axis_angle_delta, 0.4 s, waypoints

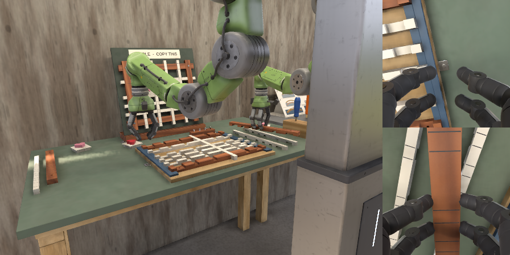R 476 -294 915, 0 0 -100, -31 95 0, 26, tips 18 -21 146, 18 22 146, -18 21 146, -18 -21 146. L 470 305 965, -1 0 -100, 21 98 0, 22, tips 18 19 146, 18 -19 146, -18 -20 146, -18 19 146. Base. Camera -398 591 1210, 85 -48 -24, -50 -87 -3

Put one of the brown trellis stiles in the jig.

right position: -0.1 2.9 0.4; rotation: 0.02 0.01 1.00 30.3; gripper: 1.1; thumb: 0.0 1.4 -0.6; index: 0.0 -2.1 -0.8; middle: 0.0 -2.0 -0.8; ring: 0.0 2.0 -0.8
left position: 0.0 0.0 0.0; gripper: 2.2; thumb: 0.0 0.0 0.0; index: 0.0 0.0 0.0; middle: 0.0 0.1 0.0; ring: 0.0 0.0 0.0
base: 0.0 0.0 0.0
